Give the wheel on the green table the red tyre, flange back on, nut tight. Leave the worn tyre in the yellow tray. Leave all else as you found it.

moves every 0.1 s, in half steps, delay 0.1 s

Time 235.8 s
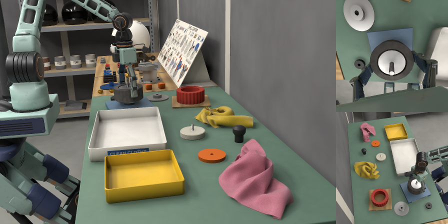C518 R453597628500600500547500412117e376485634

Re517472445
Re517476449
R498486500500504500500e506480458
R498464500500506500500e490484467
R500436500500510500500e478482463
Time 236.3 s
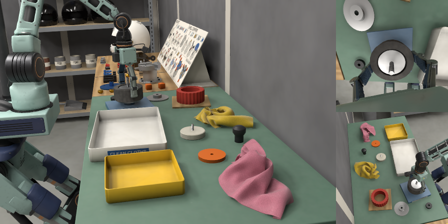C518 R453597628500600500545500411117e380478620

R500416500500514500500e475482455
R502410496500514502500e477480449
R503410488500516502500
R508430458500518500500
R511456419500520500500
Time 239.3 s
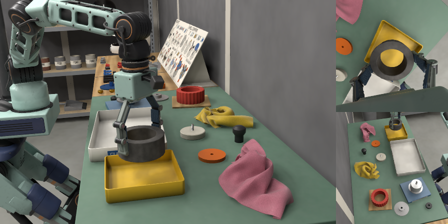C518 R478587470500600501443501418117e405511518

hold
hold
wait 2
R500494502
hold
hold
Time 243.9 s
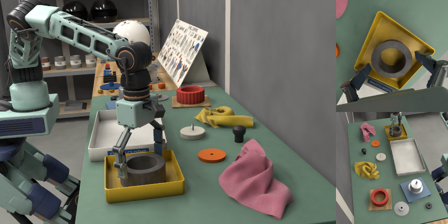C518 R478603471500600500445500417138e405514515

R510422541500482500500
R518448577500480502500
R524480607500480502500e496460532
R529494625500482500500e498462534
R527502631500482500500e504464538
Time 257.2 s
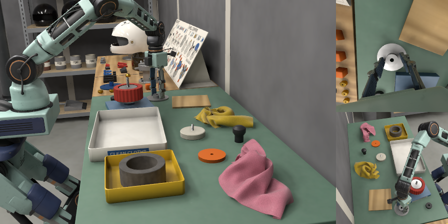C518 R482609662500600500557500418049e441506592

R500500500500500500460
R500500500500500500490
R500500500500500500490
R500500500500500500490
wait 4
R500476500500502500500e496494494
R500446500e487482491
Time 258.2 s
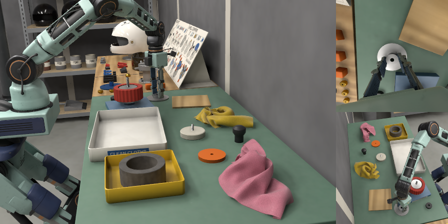C518 R482609662500600500557500418038e441506592

R498410496500504500500e475466489
R491386490500506500500e463454486
R472380468500508500500e444440469
R451390443500508500500e427430452
R433410422500508500500
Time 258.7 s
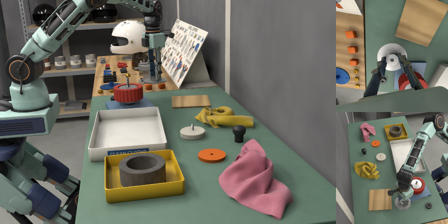C518 R480585659500600501553500415038e432496587

R425432412498506502500
R427462414498506504500
R436486426498506504500e410456467
R448504439498504502500
R457514448498504502500
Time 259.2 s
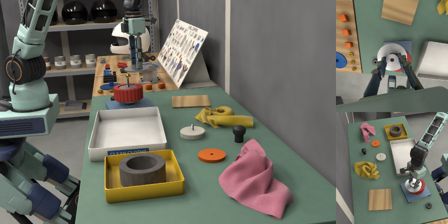C518 R462570638501600501548500412038e405478573

R468516462
R474512471
R485506483500502500500
R496502494
hold
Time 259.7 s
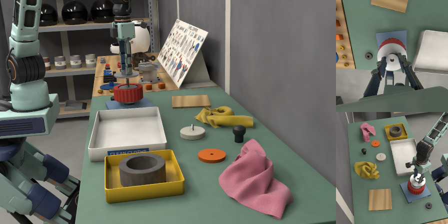C518 R454573628500600500546500411038e392473573

hold
hold
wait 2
R500502500
R502506500
R502508502
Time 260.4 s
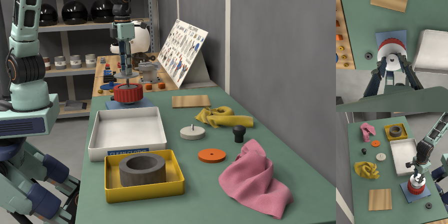C518 R453574628500600500546500411038e392473573

R502506502
R500504500
R500504500
R500508500
R500500500
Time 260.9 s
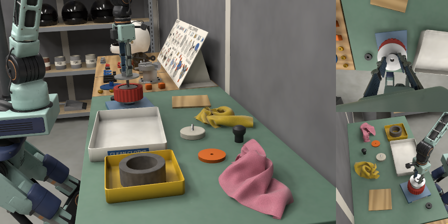C518 R454575628501600500546500411038e393474573

hold
hold
R500498500
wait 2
R500500500
R500502500
R500502500
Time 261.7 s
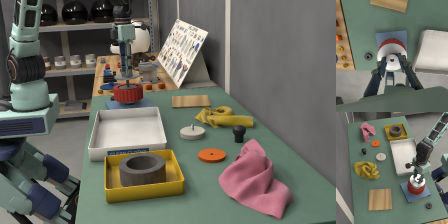C518 R454575628500600500546500411038e393474573

R500504500
hold
hold
R498500500
R498502500
R498504500
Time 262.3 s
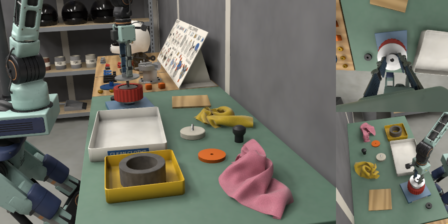C518 R454576628500600500546500411038e393474573

R498504500
R498504500
R498504500
hold
hold
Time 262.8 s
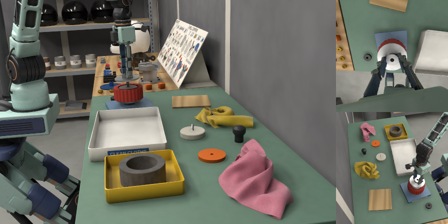C518 R454577628501600500546500411038e394474573

R498502500
hold
R498502500
R498502500
hold
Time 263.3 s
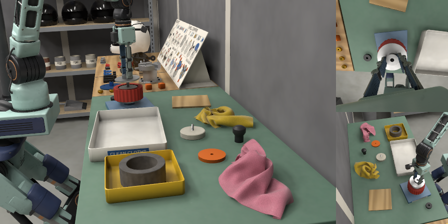C518 R454577628501600500546500411038e394474572

R498502500
hold
R498502500
R498502500
hold
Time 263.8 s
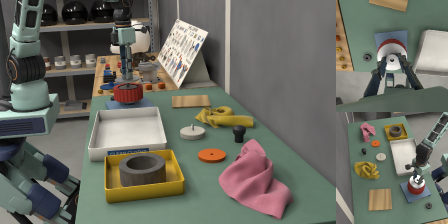C518 R454578628501600500546500411038e395474572

R498502500
hold
hold
R498500500
R498502500
R498504500
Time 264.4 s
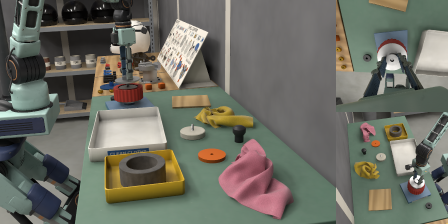C518 R454578628501600500546500411038e395474572

hold
hold
R498500500
R498502500
hold
R498502500
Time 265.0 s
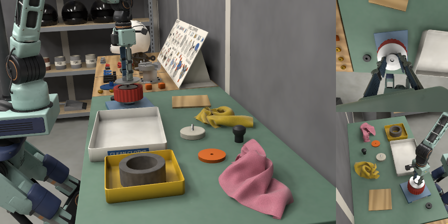C518 R454579628500600500546500411038e395474572

R498502500
hold
R498502500
R498502500
R498502500
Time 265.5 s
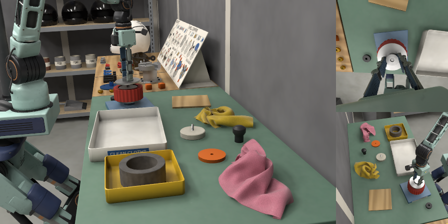C518 R454580628501600500546500411038e396475572

R498502500
hold
R498502500
hold
R498502500
R498502500
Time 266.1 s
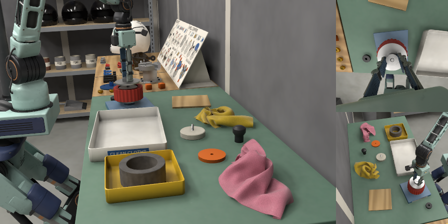C518 R454580628500600500546500411038e396475572

R498502500
R498502500
R498502500
R498502500
R498502500
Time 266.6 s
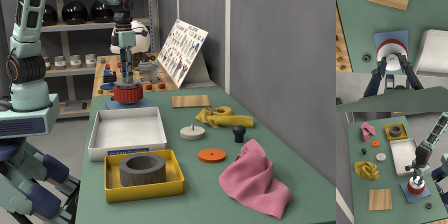C518 R454581628500600500546500411038e397475572

R498502500
R498502500
R498502500
R498502500
R498502500
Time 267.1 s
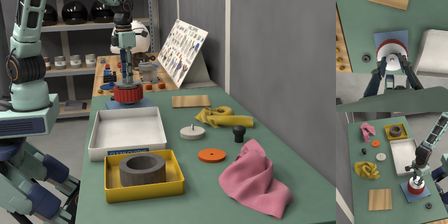C518 R454582628501600500546500411038e397475572

R498502500
R498502500
hold
R498502500
hold
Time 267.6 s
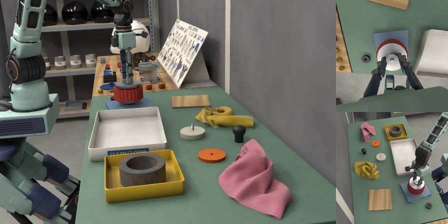C518 R454582628500600500546500411038e397475572

R498502500
hold
R498502500
hold
R498502500
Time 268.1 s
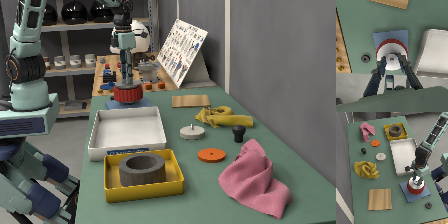C518 R454583628501600500546500411038e398475572

hold
R498502500
hold
R498502500
hold
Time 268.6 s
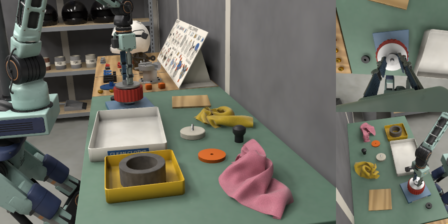C518 R454583628501600500546500411038e398475572

R498502500
hold
R498502500
R498502500
hold
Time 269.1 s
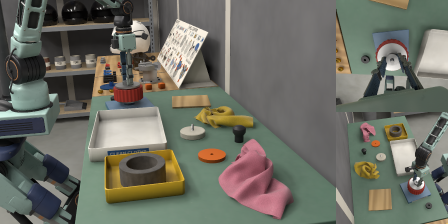C518 R454584628501600500546500411038e398475572

R498502500
hold
R498502500
hold
R498502500
hold
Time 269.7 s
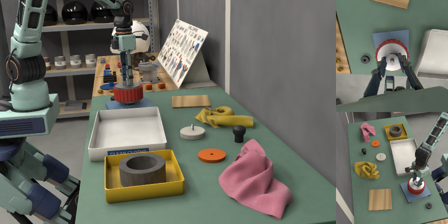C518 R454585628501600500546500411038e399476572

R498502500
hold
R498502500
R498504500
hold
R500504500
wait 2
R500504500500498502500
hold
R500502498500500500500
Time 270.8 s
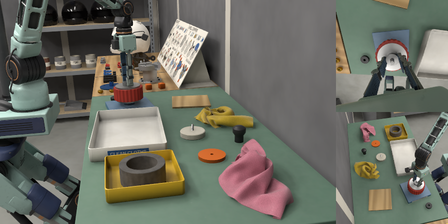C518 R454585628500600500547500412038e399476572

hold
R498504500
hold
R498502502
R500502502
hold
R502504500
hold
R502502500
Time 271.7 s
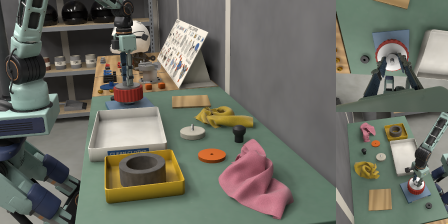C518 R454585628500600500547500412038e399476572

R502502498
R502502496
R500502496
hold
R498504496
R496504498
hold
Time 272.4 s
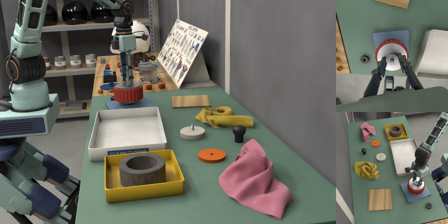C518 R454585628500600500547500412038e399476572

R494502500
hold
R494504502
R494504504
R494504506
hold
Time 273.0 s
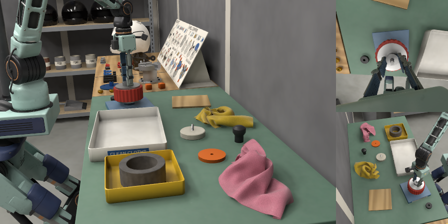C518 R454585628501600500547499412038e399475572

R496502506
R498502504502498502500
R500504504
R502504502502496502500
R502502500
R502502500502500500500
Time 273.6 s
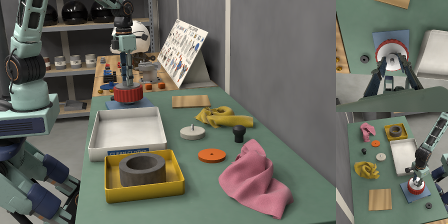C518 R454585628500600500548500412038e399476572

R502502500500502500500
R502504498500504500500
R502502500
R504502500
R504502498
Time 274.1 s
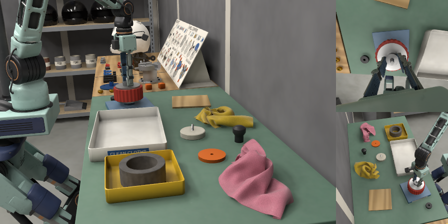C518 R454585628500600500547500412038e399476572

R504504498
R506502498
R506502496
R504502494
hold
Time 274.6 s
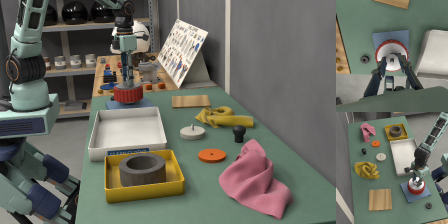C518 R454585628500600500547500412038e400476572

R504504492
R503504490
R501502488
R499502490
R500504494
R500504496
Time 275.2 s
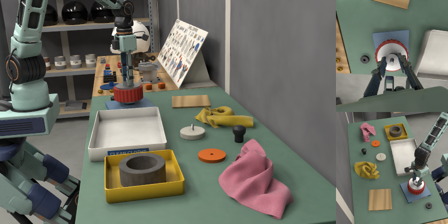C518 R454585628500600501547501412038e399476572

R500504498
R500500500
R500498500
R500498500500498500500
R500500502
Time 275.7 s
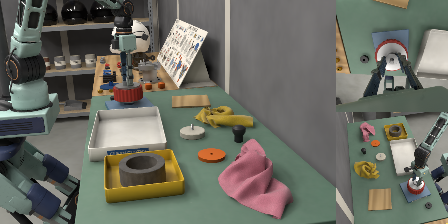C518 R454585628500600500547500412038e399476572

R500502502
R500504500
R500504502
R502504508
hold
R502502504
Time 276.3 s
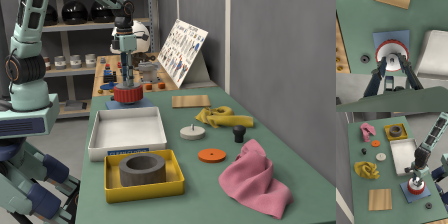C518 R454585628500600500547500412038e400476572

R502502504500500500500
hold
R502502502
hold
R502502500
R500504498
hold
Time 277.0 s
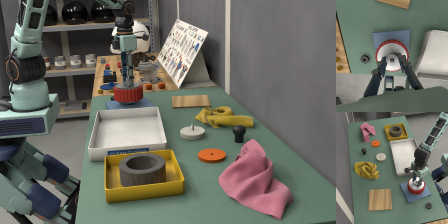C518 R454585628499600500547500412038e400476572

R498502496
R496502494
R494504494
R494504498
R492502498
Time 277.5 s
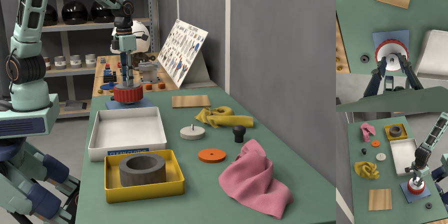C518 R454585628500600500548500412038e399476572

R490504499
R488504501
hold
hold
R492504500
R496504500500500502500
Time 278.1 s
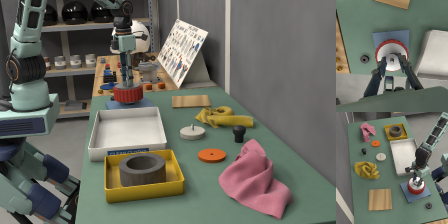C518 R454585628501600501548500412038e398475572

R496504500500500500500
R498502500
R500500500500498500500
R502496500
R502498500
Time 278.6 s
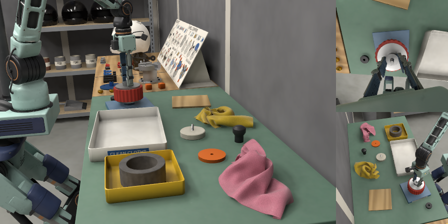C518 R454585628501600501548500412038e398475572

R502502500
R500504498
R500504498
R502504500
R504504508
R506504508
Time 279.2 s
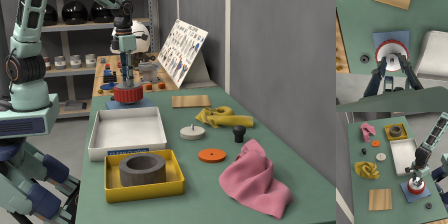C518 R454585628501600501548500412038e398475572

R506502508
R508502508
R511502509
R502500502500500500500
hold
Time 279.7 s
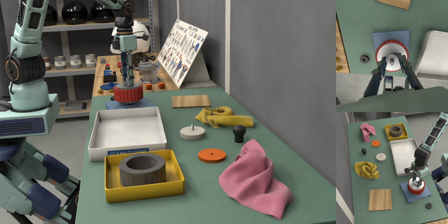C518 R455585628500600499548500412038e400476572

hold
hold
hold
R502500502500500498522
hold
hold
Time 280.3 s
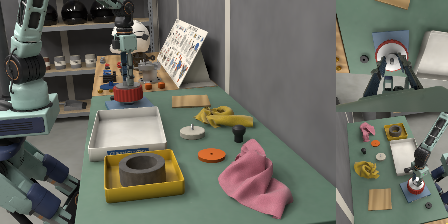C518 R455585629500600499548499413042e400476572

hold
hold
hold
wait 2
R500480500500482502504
R498458502500460502500
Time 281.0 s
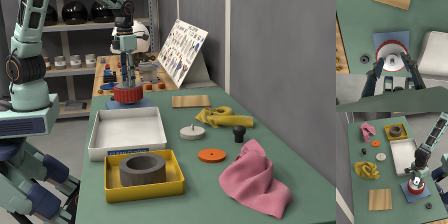C518 R455585629500600499550499413060e400476573

R491444513500436500500e489498483
R482442529500418500500e501504478
R467462554500412500500e523512485
R452486577500410502500
R449508581500412502500
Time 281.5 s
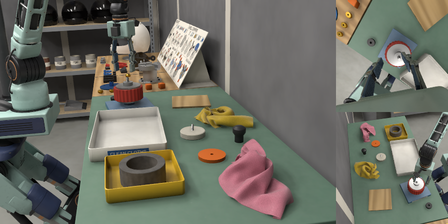C518 R449572637501600500593499464064e399476569

R454522573500410502500
R463540558502410500500
R471556546502410500500
R472570542502418502500e579548520
R472576544502428502500e576550530
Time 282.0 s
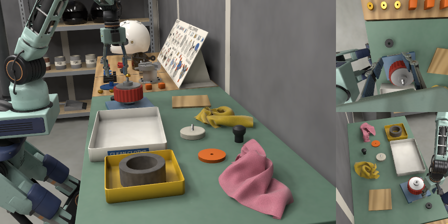C518 R439582654500600499589500546064e417484573

R478562533502444500500e554540529
R485540521502460500500
R493518510502480500500
hold
hold
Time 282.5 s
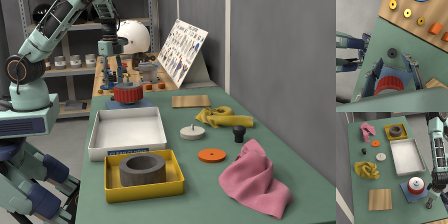C518 R434594661500600500565500576064e430494579

hold
R500500500500500500500
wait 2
R502520500
R504542500
R502560500
